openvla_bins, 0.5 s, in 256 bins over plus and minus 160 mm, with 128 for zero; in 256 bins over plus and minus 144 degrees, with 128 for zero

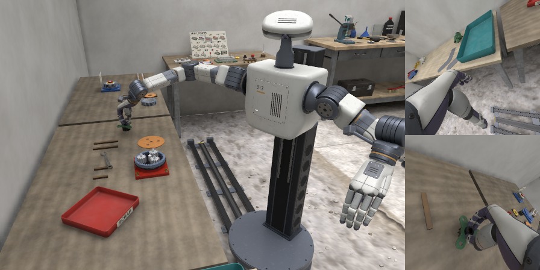R -405 -68 1606, 1 90 43, -82 -24 52, 15, tips 15 32 124, 24 63 125, 6 62 125, -10 43 56, -22 42 51. L 394 192 784, 1 90 43, 72 -31 62, 96, tips 15 12 123, 21 -106 124, 4 -106 125, -13 -107 122, -28 -104 102. Base. Camera 705, -1 -90 -44

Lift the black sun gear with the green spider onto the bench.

128 142 135 128 128 128 1 128 128 128 128 128 128 128 128 128 128 128 128 128 128 128 128 128 128 128 128 128 255 128 128 128 128 128 128 128 128 128 128 128 128 128 128 128 128 128 128
